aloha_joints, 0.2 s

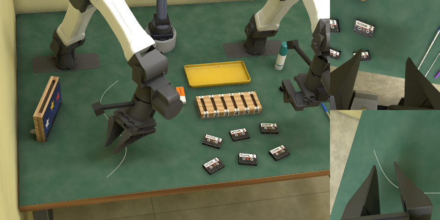R joints 29 26 92 59 116 -92, 457 -210 71, 25 -37 -89, -85 -52 -2, 30. L joints 0 26 73 82 89 1, 399 297 124, -1 -2 -100, -2 100 -2, 75. Camera 1318 -316 1150, -66 18 -73, 19 98 7
[-0.001, 0.447, 1.266, 1.440, 1.552, 0.016, 1.00, 0.511, 0.462, 1.607, 1.038, 2.033, -1.614, 0.40]

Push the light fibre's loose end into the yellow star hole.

[-0.001, 0.447, 1.266, 1.440, 1.552, 0.016, 1.00, 0.511, 0.434, 1.757, 0.812, 2.052, -1.818, 0.40]
